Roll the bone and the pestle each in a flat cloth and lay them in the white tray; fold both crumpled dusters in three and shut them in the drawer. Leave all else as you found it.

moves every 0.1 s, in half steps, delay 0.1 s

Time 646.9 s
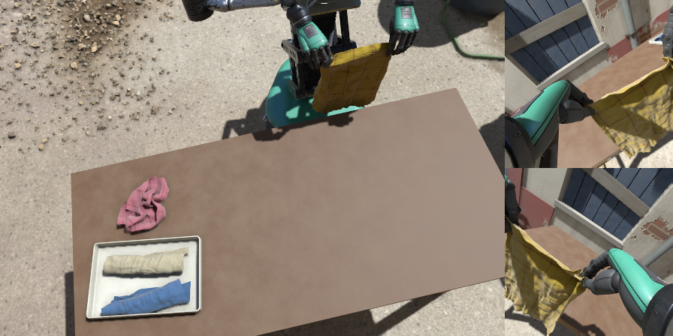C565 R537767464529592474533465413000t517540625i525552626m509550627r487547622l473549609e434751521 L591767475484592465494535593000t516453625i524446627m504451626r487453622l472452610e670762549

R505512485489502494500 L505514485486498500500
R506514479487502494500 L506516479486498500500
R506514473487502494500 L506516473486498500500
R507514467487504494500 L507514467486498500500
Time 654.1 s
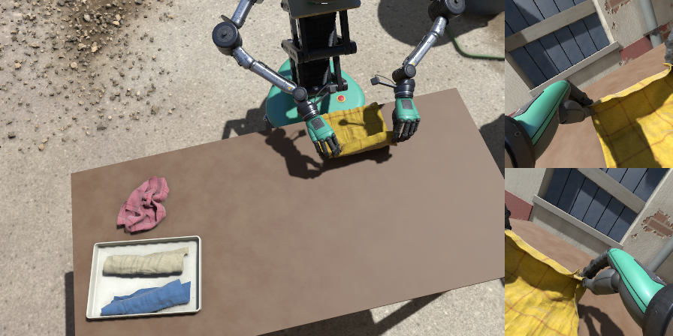C565 R544816410536580453524443422000t517540625i525552626m509550627r487547622l473549609e456777504 L598816421486580442490557582000t516454625i523446627m504451626r487453622l472452610e653788538

R493518533494500497500 L491518533494498499500
R493520533 L493518531494500499500
R493522533494502499500 L493518531494500501500e506512523
R493520531494502497500 L493518531
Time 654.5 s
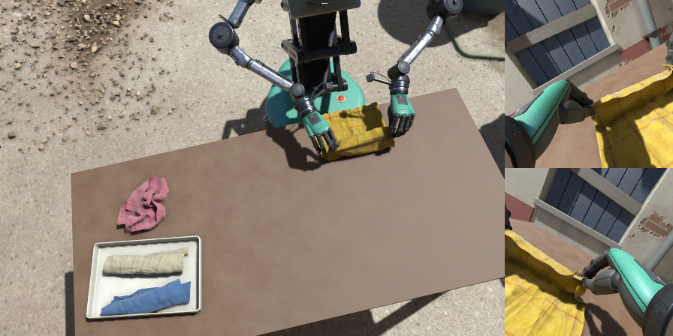C565 R543820416537578450523440423000t517540625i525552626m509550627r487547622l473549609e453782509 L597819427487578439490560579000t516454625i523446627m504451626r487453622l472452610e654792543

R493520529 L493520529496498499500
R494520527498500498500 L496520526
R494520525498500500500 L496520524498500500500
R496518524 L496518522
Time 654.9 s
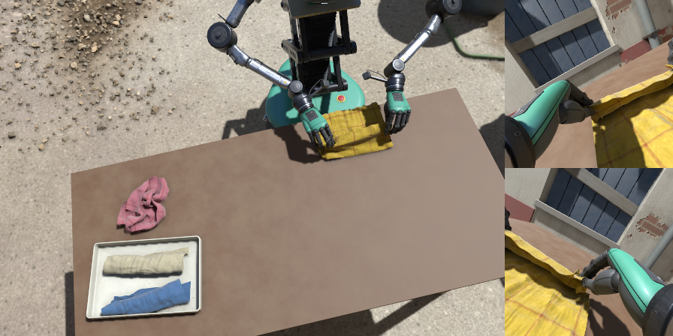C565 R541824422538577448522438425000t517540625i525552626m509550627r487547622l473549609e450786514 L596823433487577437489562578000t516454625i523446627m504451626r487453622l472452610e654795547

R496518522498500500500 L495520519498500500500
R496518522 L495520519
R494520521 L495520519
R494518521 L497518518498500502500
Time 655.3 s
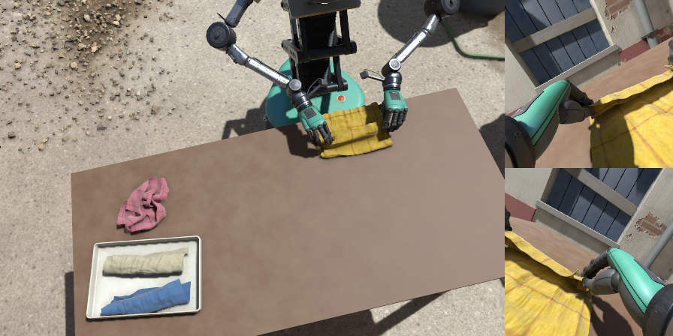C565 R541828427538576447522437425000t517540625i525552626m509550627r487547622l473549609e449789518 L595827437487576436489563577000t516454625i523446627m504451626r487453622l472452610e654797550

R495518519 L497518518
R497514518498500500500e494504509 L495514515
R498510512 L496510512
R499508508 L499506506
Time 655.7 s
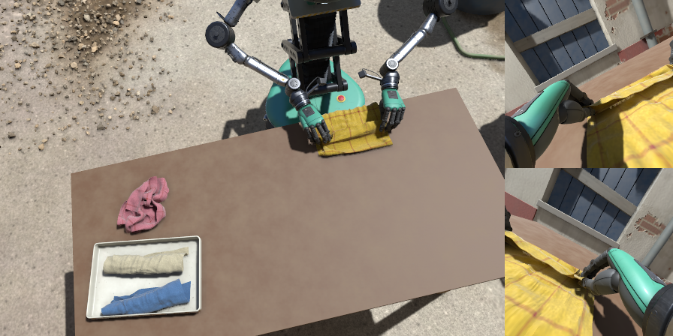C565 R540832431538575447522437426000t517540625i525552626m509550627r487547622l473549609e448791520 L594831440487575436489563577000t516454625i523446627m504451626r487453622l472452610e654799553

hold
R500500502
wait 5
Rt501528487i495487494m496490495r500502500l499502500
Rt500511494i496499498m496499497r499510501l499508501
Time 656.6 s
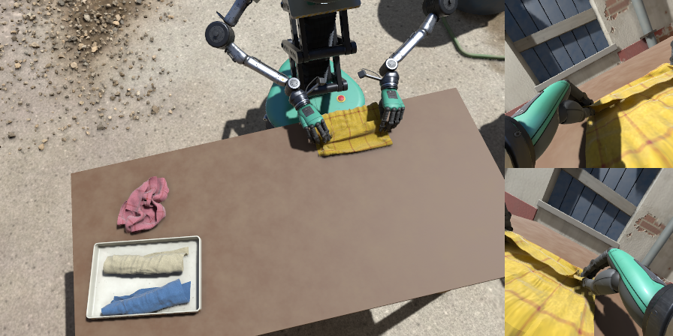C565 R540832431538575447522437426000t517540625i525552626m509550627r487547622l473549609e447791521 L594831440487575436489563577000t516454625i523446627m504451626r487453622l472452610e654799554

Rt499494499i498511500m498511499r500515501l498515500
Rt500488500i499513501m500509498r500515500l500513500
Rt500485501i499512500m500512499
Rt500491500i499505499m499508500r500505499l501506500
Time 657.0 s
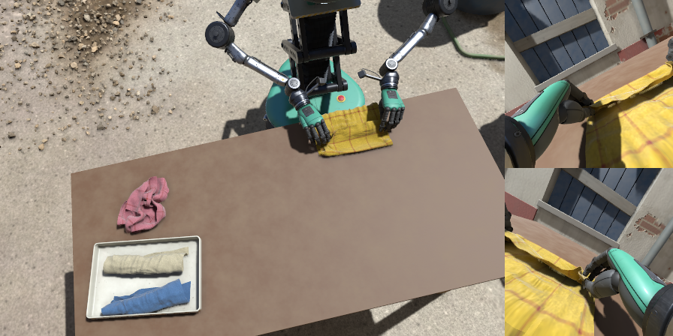C565 R540832431538575447522437426009t515536624i522561626m505558625r487561622l471562610e447791521 L594831440487575436489563577000t516454625i523446627m504451626r487453622l472452610e654799554

Rt500498500i500500499
hold
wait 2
R500498500
hold
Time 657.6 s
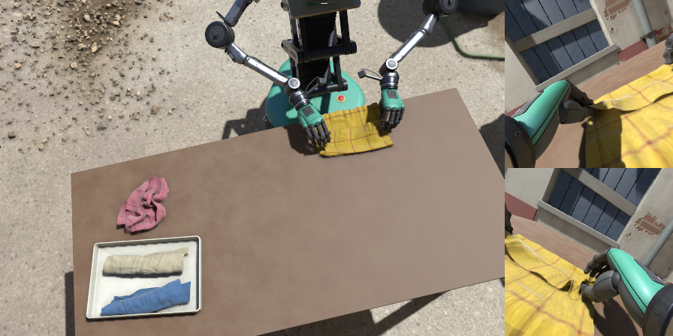C565 R540832431538575447522437426022t515528624i521565625m504566625r487566621l472568610e447791521 L594831440487575436489563577000t516454625i523446627m504451626r487453622l472452610e654799554

R500496500
hold
R498496500
R496498501
R492498501
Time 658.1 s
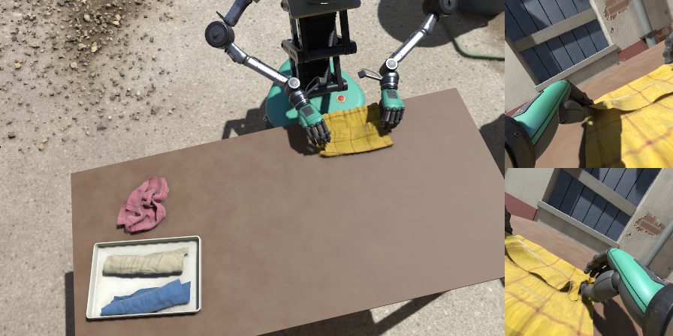C565 R540832431538575447522437426022t515528624i521565625m504566625r487566621l472568610e447791521 L594831440487575436489563577000t516454625i523446627m504451626r487453622l472452610e654799554

R486500500
R480498497
R476498496
R476496498
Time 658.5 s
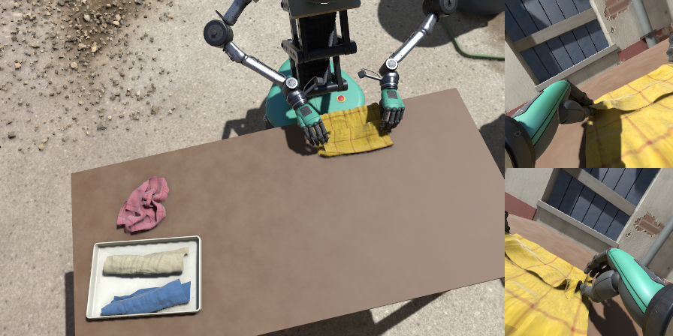C565 R537832431538576447522437426022t515528624i521565625m504566625r487566621l472568610e446790522 L594831440487575436489563577000t516454625i523446627m504451626r487453622l472452610e654799554

R474496498
R476494500
R476492500
R478490500
